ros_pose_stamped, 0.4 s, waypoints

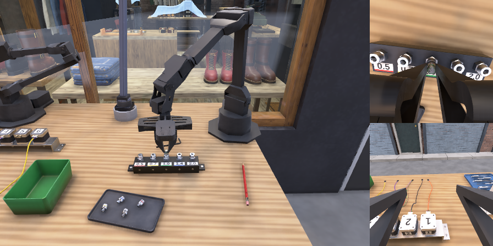R 268 -488 210, 96 10 -28, 12 -99 4, 66. L 323 241 67, 0 0 -100, -20 98 0, 11. Camera 889 355 476, -87 -9 -48, -10 99 1
right_pose: {position: {x: 0.2676, y: -0.4877, z: 0.2101}, orientation: {x: -0.796, y: -0.058, z: -0.602, w: 0.020}}
right_gripper: {position: 0.0660}
left_pose: {position: {x: 0.3232, y: 0.2413, z: 0.0666}, orientation: {x: 0.098, y: -0.995, z: 0.002, w: 0.000}}
left_gripper: {position: 0.0108}

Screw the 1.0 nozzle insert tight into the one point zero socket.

right_pose: {position: {x: 0.2674, y: -0.4878, z: 0.2100}, orientation: {x: -0.796, y: -0.057, z: -0.602, w: 0.021}}
left_pose: {position: {x: 0.3229, y: 0.2397, z: 0.0665}, orientation: {x: -0.326, y: -0.945, z: 0.000, w: 0.001}}
left_gripper: {position: 0.0067}
